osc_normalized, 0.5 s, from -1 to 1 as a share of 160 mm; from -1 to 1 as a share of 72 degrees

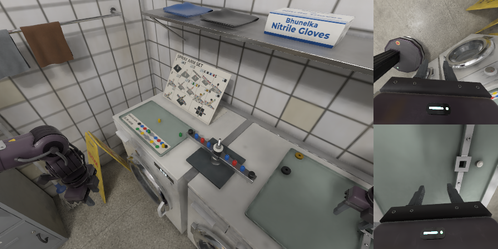R 386 -494 80, 0 1 -100, -55 -83 -1, 58. L 362 370 77, 0 1 -100, 98 18 0, 38. Base. Camera 137 9 676, 72 8 -68, 11 -99 0

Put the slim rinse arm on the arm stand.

[-0.080, -0.564, -0.135, -0.007, 0.002, -0.087, -0.05, 0.001, -0.002, 0.001, 0.000, 0.000, 0.000, 0.31, 0.000, 0.000, 0.000]
